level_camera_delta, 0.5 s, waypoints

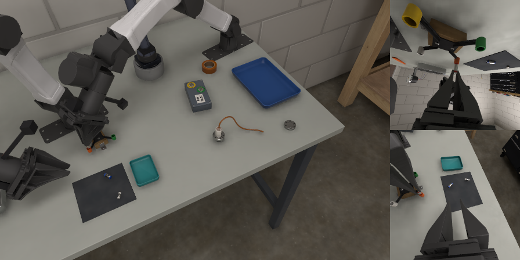R -327 609 383, 72 69 6, 32 -25 -91, 22. L -303 633 482, -48 69 -55, 75 -1 -67, 7. Camera 691, -2 78 63, 100 3 0

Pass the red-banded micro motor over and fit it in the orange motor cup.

R500500500500500500500 L499505499499500501493
